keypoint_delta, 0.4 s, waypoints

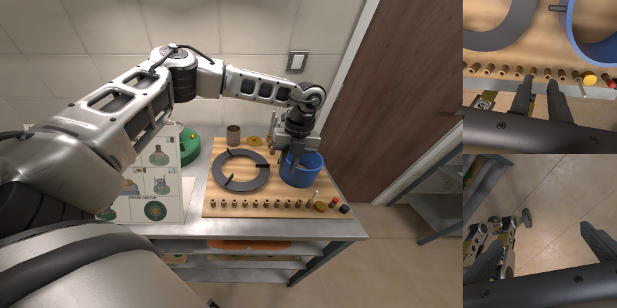R 432 265 -115, 0 100 0, 84 0 -54, 110. L 168 341 324, -3 99 -14, 99 0 -16, 22. Base. Head 33 41. Camera 479, 0 66 75, 100 0 0

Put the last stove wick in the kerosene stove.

R500500500 L589519454498498492499498497 B500500500
